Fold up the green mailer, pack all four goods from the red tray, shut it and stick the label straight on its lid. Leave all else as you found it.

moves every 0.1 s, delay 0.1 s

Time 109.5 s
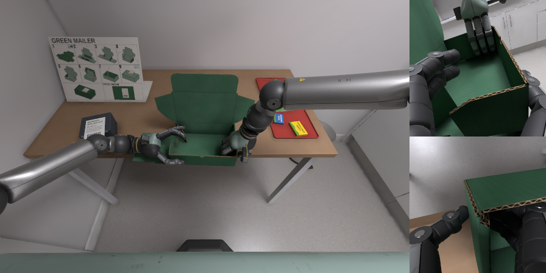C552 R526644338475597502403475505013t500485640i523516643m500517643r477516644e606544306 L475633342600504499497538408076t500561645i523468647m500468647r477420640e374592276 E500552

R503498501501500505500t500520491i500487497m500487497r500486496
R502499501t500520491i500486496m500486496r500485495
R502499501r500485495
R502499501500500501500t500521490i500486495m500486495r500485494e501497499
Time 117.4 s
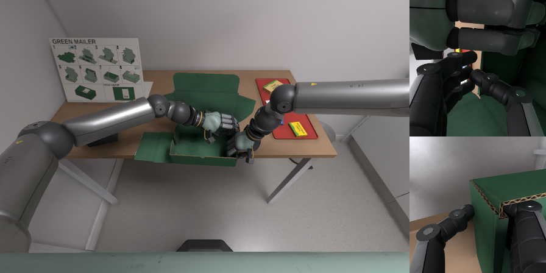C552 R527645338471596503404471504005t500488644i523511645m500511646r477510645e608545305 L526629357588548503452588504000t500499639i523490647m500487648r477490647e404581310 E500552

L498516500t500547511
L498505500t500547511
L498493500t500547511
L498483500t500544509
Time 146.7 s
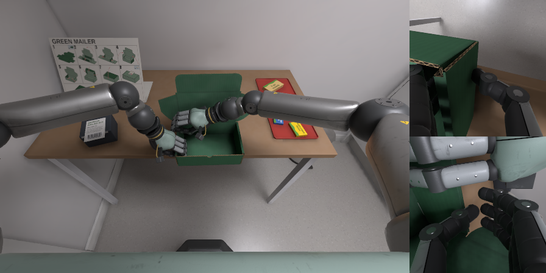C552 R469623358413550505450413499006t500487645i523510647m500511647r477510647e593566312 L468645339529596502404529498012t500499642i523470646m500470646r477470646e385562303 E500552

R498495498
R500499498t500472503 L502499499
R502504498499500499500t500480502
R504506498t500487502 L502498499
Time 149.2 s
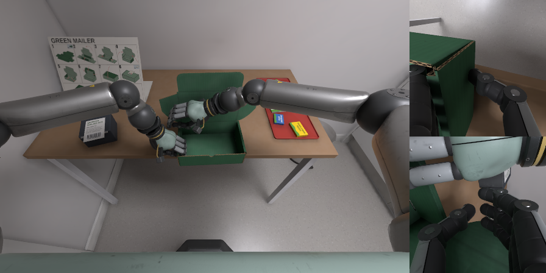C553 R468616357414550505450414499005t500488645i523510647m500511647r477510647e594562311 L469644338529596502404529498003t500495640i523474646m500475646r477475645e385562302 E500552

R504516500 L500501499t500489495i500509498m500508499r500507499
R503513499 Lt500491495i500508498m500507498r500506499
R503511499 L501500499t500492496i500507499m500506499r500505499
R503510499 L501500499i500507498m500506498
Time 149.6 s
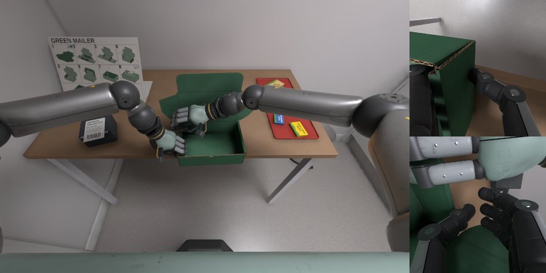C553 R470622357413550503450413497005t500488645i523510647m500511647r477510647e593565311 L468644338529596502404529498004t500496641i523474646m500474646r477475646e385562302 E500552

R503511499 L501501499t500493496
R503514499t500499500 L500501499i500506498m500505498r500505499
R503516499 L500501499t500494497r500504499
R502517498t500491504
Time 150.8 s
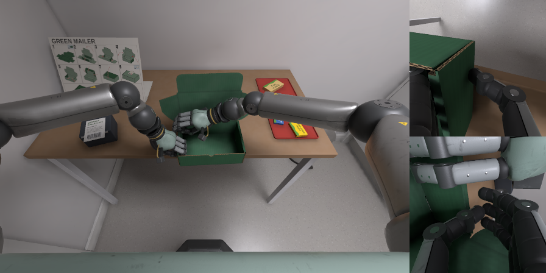C552 R471626358413549503451413496000t500498641i523510647m500512647r477510647e593567312 L468645339529596502404529498004t500495641i523473646m500474646r477474646e385562303 E500552

R501475499t500469508
R505471498t500478504
R518475495t500492501
R534484491t500514497
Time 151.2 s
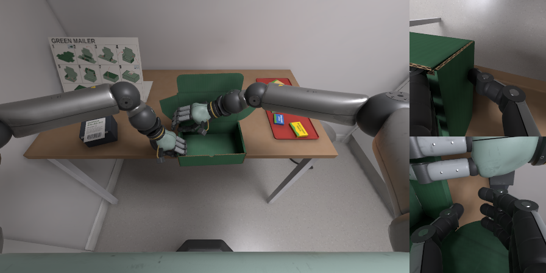C553 R472616357413550503450413497026t500467650i523510647m500511647r477510647e598561310 L469645338529596502404529498004t500495641i523473646m500473646r477474646e385562302 E500552

R547493489t500520496
R552496488t500519496e538492474 Lt500497499m500506499
R552498487t500511497e535491474
R552498487t500504498i500502500m500502500r500502500
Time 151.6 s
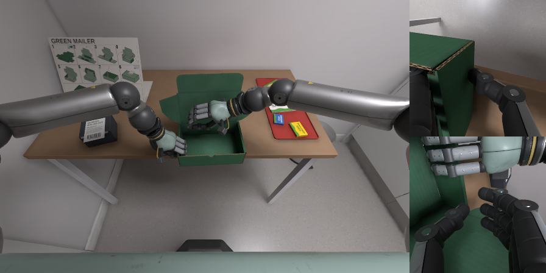C553 R492613352413550503450413497009t500484647i523510647m500511647r477510647e614557299 L468645338529596502404529498004t500495641i523473646m500473646r477474646e385562302 E500552

R551497487t500497499i500506500m500505500r500506500
R548497487500499498500t500493499i500509500m500508500r500509500
R542494488500499491500t500490500i500511500m500510500r500511500
R535492489500500485500t500488500i500512500m500511500r500511500 Lt500496498i500508498m500507498r500506498
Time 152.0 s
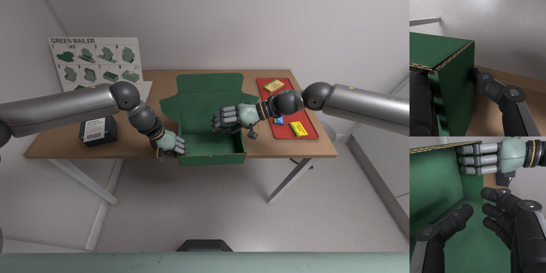C553 R514612347415552503448415497016t500483645i523516647m500516647r477516647e625553286 L468645338529596502404529498005t500496642i523473646m500473646r477474646e384562302 E500552

R530490490501500482500t500488500i500512500m500512500r500512500
R528489490501499481500t500487500i500512500m500512500r500512500e501473497
R528489490501499480500t500487500i500512500m500512500r500512500
R528489490500500480500t500487500i500512500m500512500r500512500
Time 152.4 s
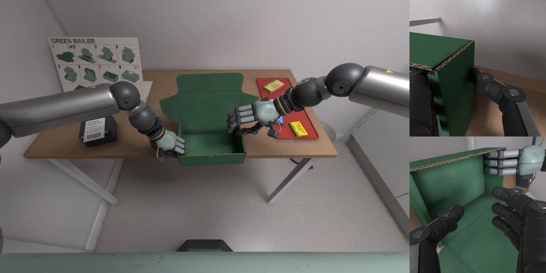C553 R528608343431572503428431496043t500469645i523530647m500530647r477530647e628543283 L468645338529596502404529498004t500495641i523473646m500474646r477474646e385562303 E500552

R528489490500500480500t500487500i500512500m500512500r500512500
R527490490501500480500t500488500i500511500m500512500r500512500
R527490490501500481500t500488500i500511500m500512500r500511500
R526490491500500482500t500488500i500512500m500512500r500511500
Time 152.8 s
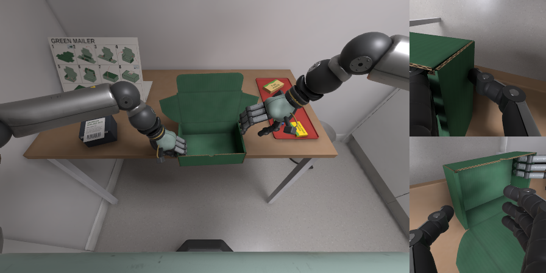C553 R540605339454588505411454495071t500455645i523544647m500544647r477545647e627535282 L468645338529596502404529498004t500495641i523473646m500474646r477474646e385562303 E500552

R516493494500500488500t500487500i500512500m500512500r500512500
Rt500487499i500512499m500512499r500512499
R500500499t500488499i500510499m500510499r500510499
Rr500506500
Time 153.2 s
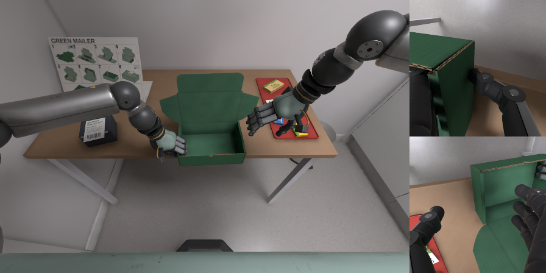C553 R547603337466594505406466496100t500441645i523558647m500559647r477558647e626532283 L468645338529596502404529498004t500495641i523473646m500474646r477474646e385562303 E500552

Rt500496500i500503500m500503500r500503500
hold
R498500499
hold
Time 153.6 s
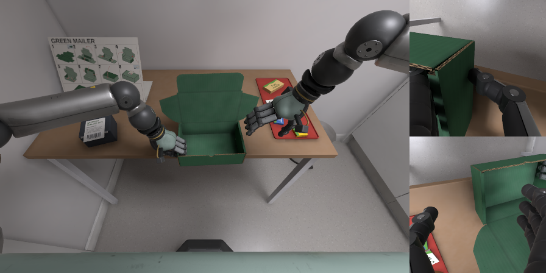C553 R547603337466594505406466496110t500436645i523563647m500563646r477563647e625532283 L468645338529596502404529498004t500495641i523473646m500474646r477474646e385562303 E500552

hold
hold
L499500510500501500500t500497500
L499499521500502500500
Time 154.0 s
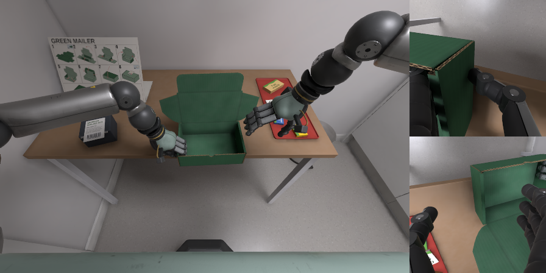C553 R546603337466594505406466496110t500435645i523563647m500563646r477563647e625532283 L468645340529596502404529499004t500496642i523473646m500474646r477474646e385562303 E500552

L499499527500503500500
L499499525t500495498i500506498
L499499515500501500500
hold
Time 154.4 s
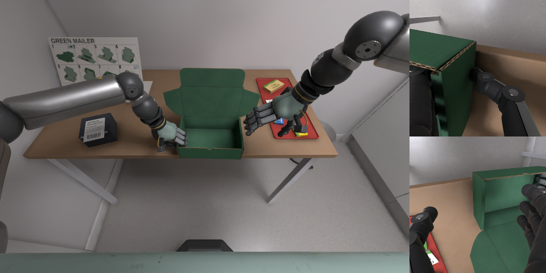C553 R546603337466594504406466496110t500435645i523563647m500563646r477563647e625532283 L468645349529596500404529502005t500497643i523474646m500474646r477474646e390561306 E500552

hold
hold
hold
B504500500
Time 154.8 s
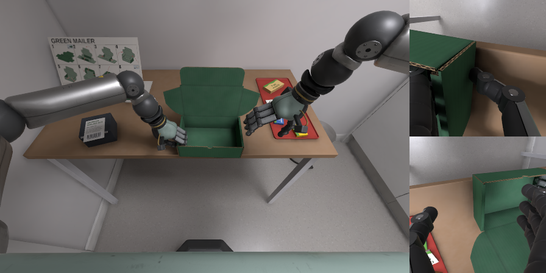C553 R546603337466594505406466496110t500435645i523563647m500563646r477563647e625532283 L468645350529596501404528502005t500497643i523474646m500474646r477474646e390561306 E500552

B512500500
B521500500
R499501502 B530500500
B537500500
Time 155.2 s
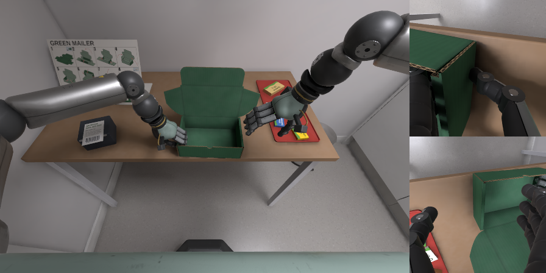C552 R546603337466594505406466496110t500435645i523563647m500563646r477563647e625532284 L468645350529596501404528502005t500497643i523474646m500474646r477474646e390561308 E500552

L499499500 B543500500
B547500500
B550500500
B554500500
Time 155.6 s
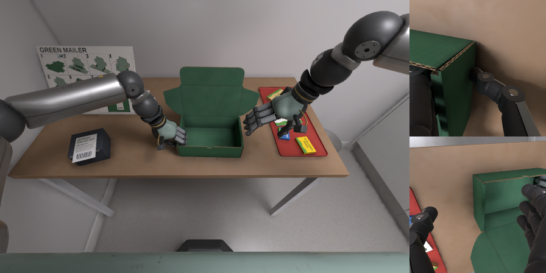C553 R546603337466594505406466496110t500435645i523563647m500563646r477563647e625532283 L468644350529596501404529502005t500497643i523474646m500474646r477473646e390561307 E500552

B555500500
B553500500
Lt500494497m500506499r500507499 B551500500
B549500500
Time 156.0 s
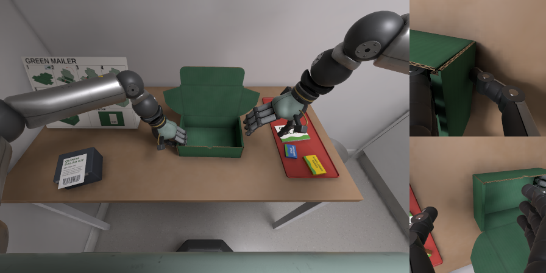C553 R546603336466594504406466496110t500435645i523563647m500563646r477563647e625532283 L468644349529596501404529502005t500496643i523474646m500474646r477473646e390561306 E500552

L500499498 B543501500
B537501500
B529500500
B522500500
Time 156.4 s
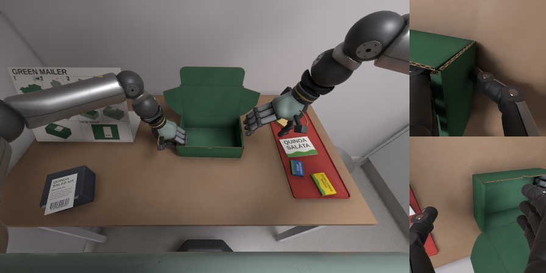C553 R546603336466594504406466496110t500435645i523563647m500563646r477563647e626531282 L468644349529596501404529502005t500496643i523474646m500474646r477474646e390561305 E500552

B514500500
hold
hold
hold
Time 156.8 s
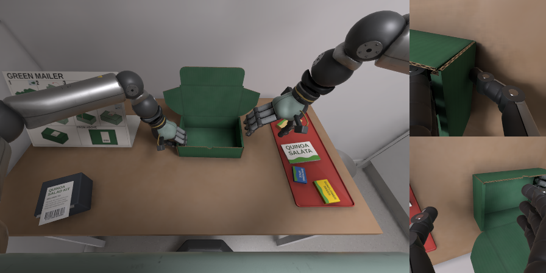C553 R546603336466594504406466496110t500435645i523563647m500563646r477563647e625532282 L468644349529596501404529502005t500496643i523474646m500474646r477474646e389561306 E500552

hold
hold
hold
hold
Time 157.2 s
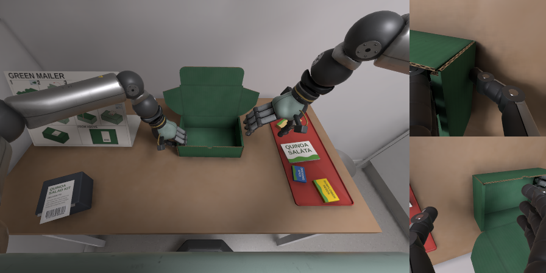C553 R546603337466594504406466496110t500435645i523563647m500563646r477563647e625532283 L468645350529596501404529502005t500496643i523474646m500474646r477474646e390561306 E500552

hold
hold
L500500499
L500501499t500495497i500504499m500504499r500505499
Lt500498499i500501500m500502500r500502500
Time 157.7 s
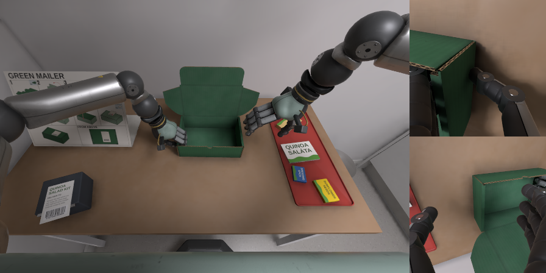C553 R546603337466594505406466496110t500435645i523563647m500563646r477563647e625532283 L468645350529596501404529502005t500496643i523474646m500474646r477474646e390561306 E500552

Lt500501500i500499500m500499500r500499500
hold
Lt500501500i500499500m500499500r500499500
Lt500501500i500499500m500499500r500499500
Lt500504500i500497500m500497500r500497500
Lt500512501i500493500m500494500r500494500
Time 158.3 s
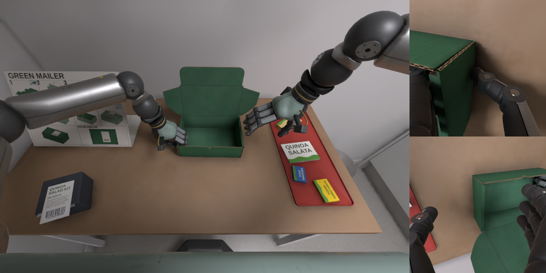C553 R546603337466594505406466496110t500435645i523563647m500563646r477563647e625532283 L468645350529596501404529502009t500498643i523472646m500472647r477472647e390561306 E500552

Lt500522501i500490500m500491500r500491500
Lt500523501i500490500m500491500r500491500
Lt500520501i500494500m500494500r500494500
Lt500513501i500498500m500498500r500498500
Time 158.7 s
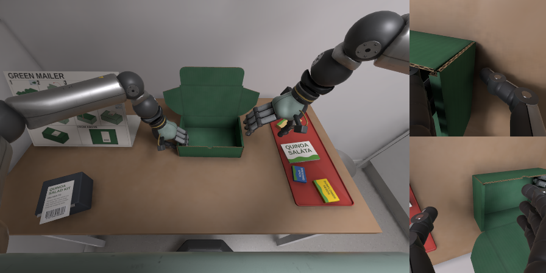C553 R546603337466594505406466496110t500435645i523563647m500563646r477563647e625532283 L468645349529596501404529502037t500518644i523462646m500463647r477463647e390561306 E500552

Li500501501m500501500r500501500
L499500499t500507501m500502500r500502500
Li500503500m500503500r500503500
Lt500507501i500503500m500503500r500503500
Li500503500m500503500r500503500
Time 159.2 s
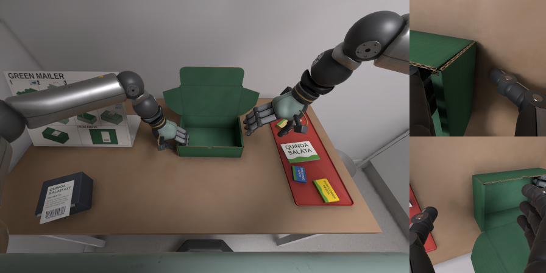C553 R546603337466594505406466496110t500435645i523563647m500563646r477563647e625532283 L468645350529596501404529502044t500526644i523464647m500465647r477465647e390561306 E500552

Lt500507501i500503500m500503500r500503500
L500500499500500501500i500503500m500503500r500503500
L504495500500499507500i500503500m500503500r500503500
L508488501500499513500t500505501i500503500m500503500r500503500e531480521
L510480502501499515500t500501500i500503500m500503500r500504500e536469522
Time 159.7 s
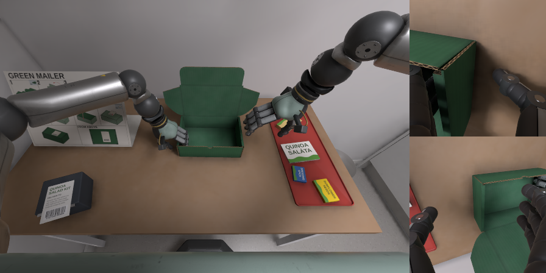C553 R546603337466594505406466496110t500435645i523563647m500563646r477563647e626532283 L469643350522597501403522501046t500531645i523467647m500468647r477468647e396557311 E500552

L509473502501499513500t500497500i500503500m500504500e533464518
L505464501501499507500i500504500r500503500e520457508
L498456500500500503500t500498500i500502500m500502500e509451500
L489456496500505501500t500496500i500504500m500504500r500504500e500451493
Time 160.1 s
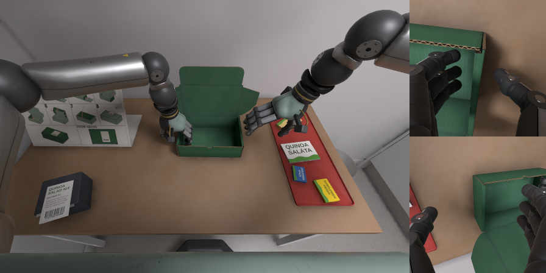C553 R546603336466594504406466496110t500435645i523563647m500563646r477563647e625531283 L471630351507600502400507500041t500530645i523471647m500472647r477471647e404538314 E500552

L481464491500510501500t500497499i500502499m500502499r500502499e492456487
L474470487500514502500t500492498i500504499m500504499r500504499e489459483
L471473485500516503500t500499500i500502500m500501500r500502500e486463480
L470474483499516503500t500495499i500502500m500502500r500502500e484472480
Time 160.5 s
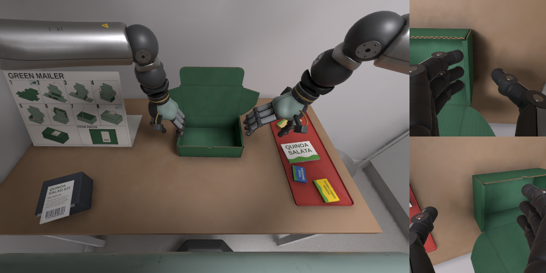C553 R546603337466594504406466496110t500435645i523563647m500563646r477563647e625532283 L463615347505600501401504516033t500525644i523474646m500475646r477475646e399520307 E500552

L470474483499517503500t500502501m500500501r500500501e484475479
L469474484499517503500e485474477
L471476484500516503500e485478477
L482485489500510502500
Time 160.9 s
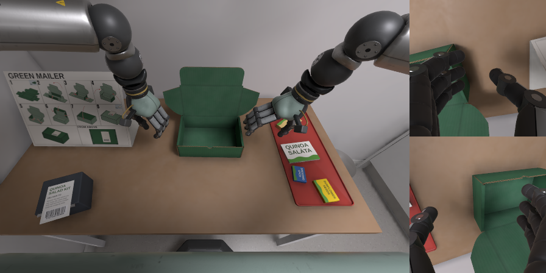C553 R546603337466594505406466496110t500435645i523563647m500563646r477563647e625532283 L450604341501600500408501540033t500526645i523475646m500475647r477475647e391510296 E500552

L494495496
hold
hold
R508503500499507499500t500499500i500501500m500501500r500501500
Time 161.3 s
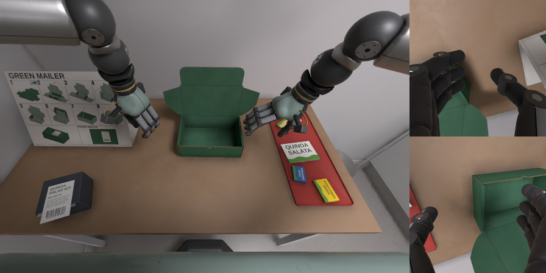C553 R546603337466594505406466496110t500435645i523563647m500563646r477563647e625532283 L447602339500600500411500545034t500527645i523475646m500475647r477475647e391509296 E500552

R515507501497515497500
R518508501497517497500
R519508502497518497500
R519509502497518497500
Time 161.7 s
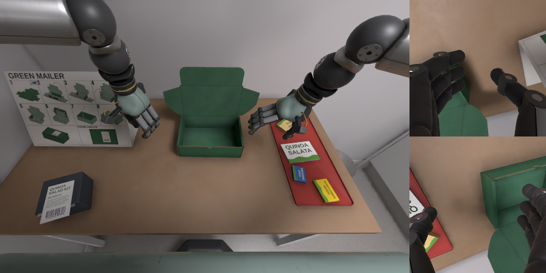C553 R553606338470595507406470516112t500434645i523564647m500564646r477564647e627534281 L447602339500600500411500545034t500527645i523475646m500475647r477475647e391509296 E500552

R519509502496517497500
R519508502496517497500
R518508502497517496500e500496499
R518508502497518496500e499492499
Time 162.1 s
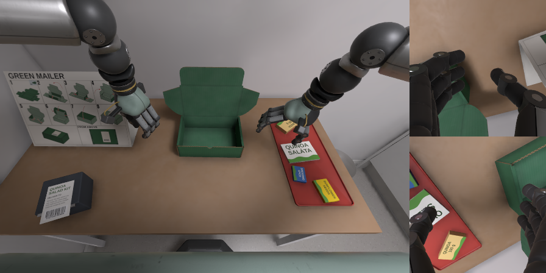C553 R561611339477597509413475542112t500434645i523564647m500564646r477564647e628534280 L447602339500600500411500545034t500527645i523475646m500475647r477475647e391509296 E500552

R517507502497517497500e499496500
R518508502497517497500e499500501
R518509502497517497500e498498502
R519509502497518497500e497495502
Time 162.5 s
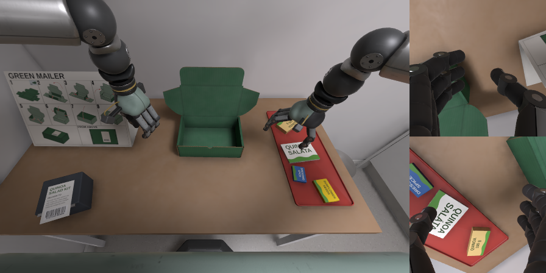C553 R569615340484598509426482564112t500434645i523564647m500564646r477564647e628533279 L447602339500600500411500545034t500527645i523475646m500475647r477475647e391509296 E500552

R518508502497518496500e497496503
R518508502497517496500
R518508502497517497500
R518508502496517497500
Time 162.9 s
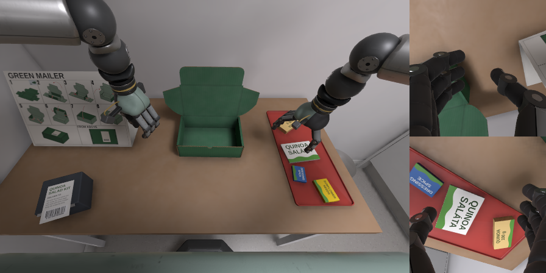C553 R578618342491599507445489582112t500434645i523564647m500564646r477564647e628533279 L447602339500600500411500545034t500527645i523475646m500475647r477475647e391509296 E500552

R518508502497517497500
R518508503497518497500e495496506
R518508502497517497500e494492506
R518508503497517496500
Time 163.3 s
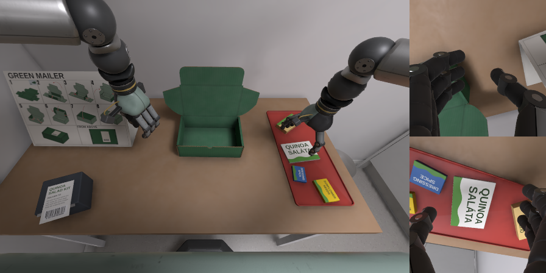C553 R586622343496600503468496595112t500434645i523564647m500564646r477564647e627532281 L447602339500600500411500545034t500527645i523475646m500475647r477475647e391509296 E500552

R517508502497516496500
R511505501498510498500
hold
hold
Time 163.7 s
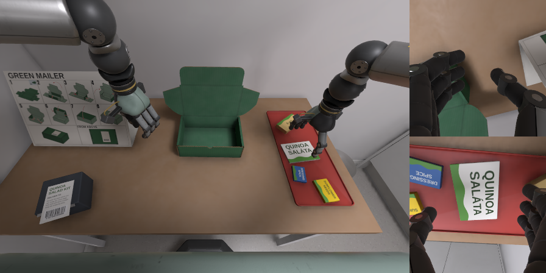C553 R592626344500600500486500599112t500434645i523564647m500564646r477564647e626532282 L447602339500600500411500545034t500527645i523475646m500475647r477475647e391509295 E500552

R499498498
hold
hold
R504521499t500502500m500499500
